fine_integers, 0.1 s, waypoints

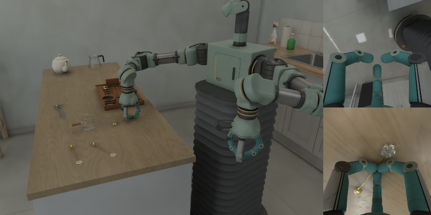R 507 -260 969, 0 0 -100, -17 98 0, 1, tips 0 -9 132, 7 5 133, -7 4 133. L 450 406 1083, 0 -1 -100, -1 -100 1, 18, tips 0 17 133, 15 -8 133, -15 -8 133. Base. Camera 1084 877 1598, -51 -75 -41, -82 57 -1
50704,-25992,96944,-2724,31276,76,77,0,-903,13222,706,454,13251,-660,402,13261,45023,40577,108261,31268,-135,-9,1788,0,1711,13262,1457,-826,13265,-1474,-839,13295,0,0,0

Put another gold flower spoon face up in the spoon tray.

50725,-25971,98332,-2622,31285,104,0,0,-635,13123,288,163,12890,-173,121,12898,46885,33672,111542,27675,-4605,808,2335,0,1949,13260,1704,-994,13267,-1728,-1009,13294,0,1,1
